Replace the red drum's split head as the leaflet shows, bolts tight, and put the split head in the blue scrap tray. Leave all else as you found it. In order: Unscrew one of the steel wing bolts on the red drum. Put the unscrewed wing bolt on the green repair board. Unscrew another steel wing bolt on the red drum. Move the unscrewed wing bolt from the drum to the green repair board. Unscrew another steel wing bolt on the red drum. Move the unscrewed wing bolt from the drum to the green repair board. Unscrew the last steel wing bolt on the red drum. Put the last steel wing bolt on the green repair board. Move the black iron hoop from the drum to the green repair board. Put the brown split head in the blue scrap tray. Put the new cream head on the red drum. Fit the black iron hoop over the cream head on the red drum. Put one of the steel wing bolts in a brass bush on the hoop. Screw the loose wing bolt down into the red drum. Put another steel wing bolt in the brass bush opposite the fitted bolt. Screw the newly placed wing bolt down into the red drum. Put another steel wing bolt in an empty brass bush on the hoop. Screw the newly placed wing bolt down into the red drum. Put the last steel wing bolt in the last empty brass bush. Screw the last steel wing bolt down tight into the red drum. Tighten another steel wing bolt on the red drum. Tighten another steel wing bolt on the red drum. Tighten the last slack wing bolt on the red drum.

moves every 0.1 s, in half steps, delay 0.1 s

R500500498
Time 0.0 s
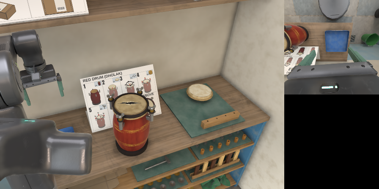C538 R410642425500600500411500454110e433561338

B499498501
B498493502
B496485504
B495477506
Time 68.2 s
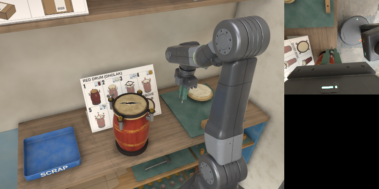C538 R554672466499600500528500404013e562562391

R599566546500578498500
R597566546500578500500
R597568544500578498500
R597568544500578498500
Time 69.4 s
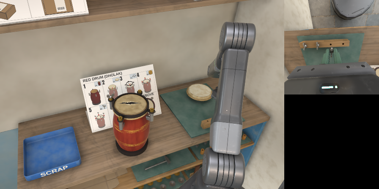C538 R606713491500600500408500461013e580584436

hold
R498502498
hold
hold
hold
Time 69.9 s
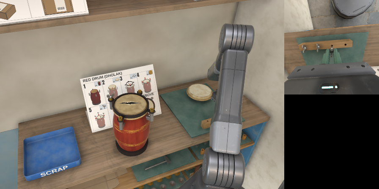C538 R606715491500600500408500462013e580585437

hold
hold
R498498498
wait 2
R498498498
hold
R498500498
R500508498
R500516498
R498520498
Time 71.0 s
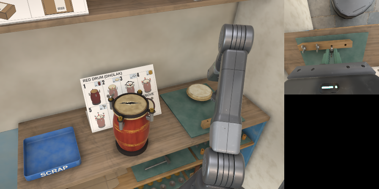C538 R606717491500600500408500462013e580586439

R498520498
R498518498
R500514498
R500508498
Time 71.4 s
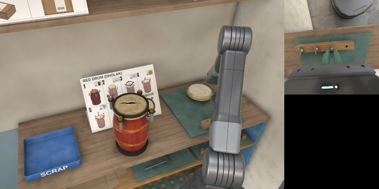C538 R606721491500600500408500462013e581588441

hold
hold
hold
R498518498
R498534498500500500515
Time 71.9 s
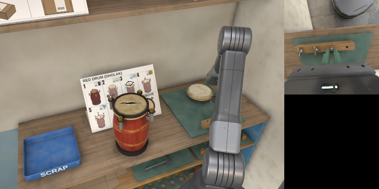C538 R606722491500600500408500462013e581589442

R498526498
hold
R500498498
hold
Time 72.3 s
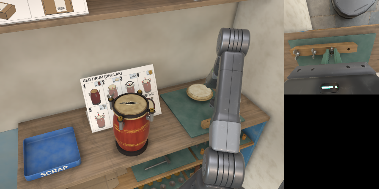C538 R606727491500600500408500462028e581591444

hold
R498494498
R498474498
R496454497
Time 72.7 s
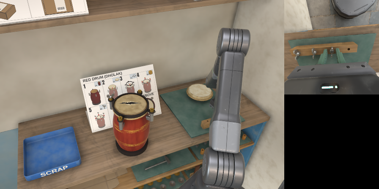C538 R606726491500600500408500462028e581590443

R484450497500498500500
R468454496500496500500
R444438497500494500500
R424418495500490500500
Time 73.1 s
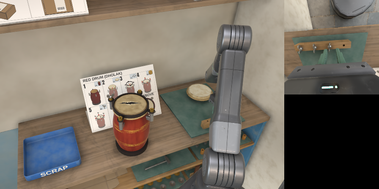C538 R601715491500600500408500460028e576583435

R412408492500488500500
R412406492500488502500
R412406492500488502500
R412408492500488500500
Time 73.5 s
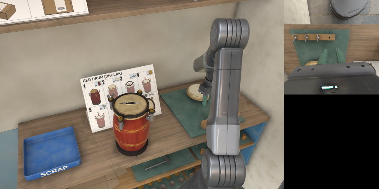C538 R582695490500600500412500452028e566573421

R408410492500488500500
R404414489500484502500
R398420488500480502500
R395426485500478500500
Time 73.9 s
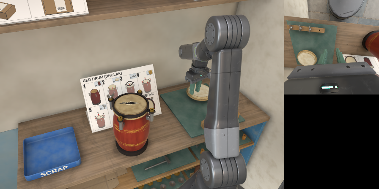C538 R562676487500600500418500443028e560567408

R389434482500476500500
R386444479500472502503
R382456476500466502500
R379466473498462502500
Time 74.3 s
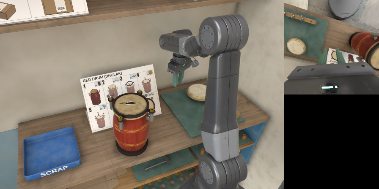C538 R538663483500600501431501428028e554565400

R377476471500460502500
R375486471500456502503
R376492469500452500500
R376498469500448500500
